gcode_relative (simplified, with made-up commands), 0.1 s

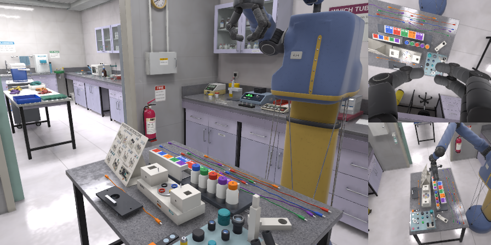R 800 -13 725, 0 0 -100, 0 100 0, 22, tips 0 -23 158, 15 21 160, -15 21 160. Base. Camera 1671 472 690, -71 -65 -27, -67 74 -1

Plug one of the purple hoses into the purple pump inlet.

G91 G1 X-0.2 Y-6.5 Z-0.8 A0.0 B0.0 C-0.5 S21.5
